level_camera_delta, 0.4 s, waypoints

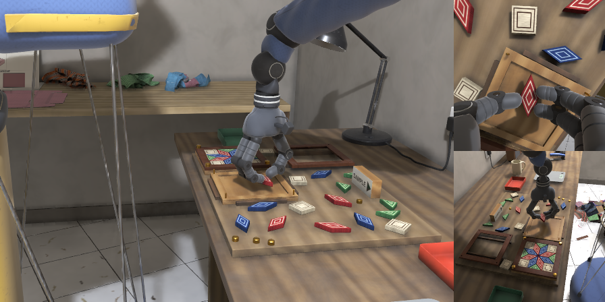R 97 439 1173, 0 100 0, -83 0 -56, 20, tips 0 -23 159, 15 19 161, -15 18 160. Camera 497, 1 30 95, 100 -3 0

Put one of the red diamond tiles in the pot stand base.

R497501501500502500485t500506497i500495498m500496498
